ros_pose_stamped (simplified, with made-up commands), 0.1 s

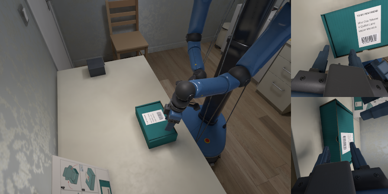R 469 7 97, 89 7 -45, 46 -9 89, 50. L 598 81 145, 12 -12 -98, -72 -69 0, 50. Base. Camera 989 363 825, -45 -51 -73, -76 65 1
right_pose: {position: {x: 0.4686, y: 0.0070, z: 0.0973}, orientation: {x: 0.616, y: 0.589, z: 0.404, w: 0.332}}
right_gripper: {position: 0.0503}
left_pose: {position: {x: 0.5984, y: 0.0807, z: 0.1451}, orientation: {x: 0.916, y: -0.391, z: 0.081, w: 0.033}}
left_gripper: {position: 0.0504}
base: {forward: 0.0000, left: 0.0000, turn_left: 0.000}

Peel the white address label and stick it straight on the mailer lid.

right_pose: {position: {x: 0.4682, y: 0.0078, z: 0.0971}, orientation: {x: 0.616, y: 0.589, z: 0.404, w: 0.332}}
left_pose: {position: {x: 0.5986, y: 0.0807, z: 0.1437}, orientation: {x: 0.916, y: -0.391, z: 0.081, w: 0.033}}
